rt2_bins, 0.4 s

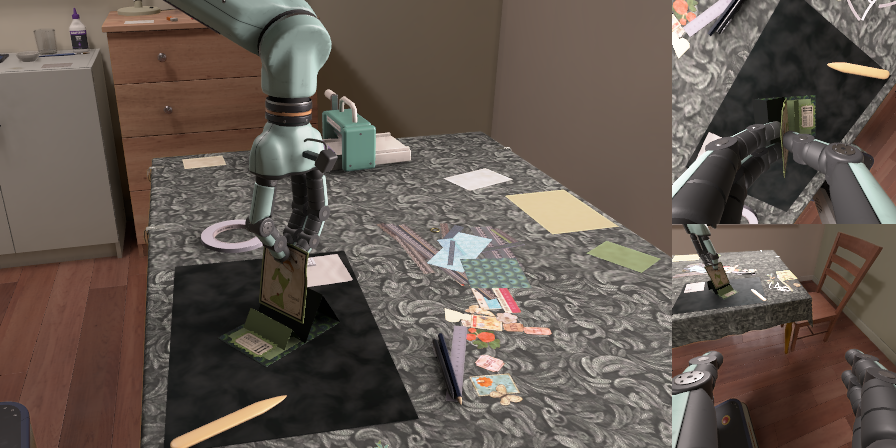R 474 17 237, 38 66 -65, 87 -50 -1, 152, tips 0 -92 177, 15 90 178, -15 90 178. L 430 682 134, 3 -7 -100, 41 -91 8, 0, tips 0 9 176, 15 -10 178, -15 -9 178. Camera 1233 421 549, -84 35 -41, 39 92 -1

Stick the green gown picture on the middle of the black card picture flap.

0 128 128 128 128 128 128 0 128 128 128 128 128 128 128 128 128 126 131 123 121 126 128 255 128 128 128 128 128 128 128 128 128
